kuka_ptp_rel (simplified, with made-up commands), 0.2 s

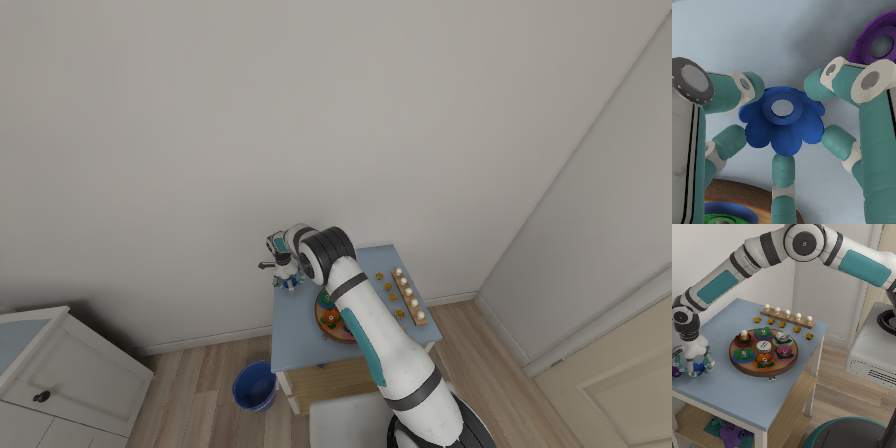R joints -28 59 70 -4 50 91, 653 300 48, 3 -5 -100, 49 -87 6, 55, tips 0 -34 147, 33 -11 147, 21 29 147, -22 29 146, -34 -11 146. Torso joints 676. Base. Camera 29 179 873, 77 -10 -63, -13 -99 0

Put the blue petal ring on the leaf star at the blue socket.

PTP_REL {A1 1.17, A2 -5.64, A3 6.81, A4 -0.10, A5 -1.23, A6 -1.56}
GRIP(40.3)
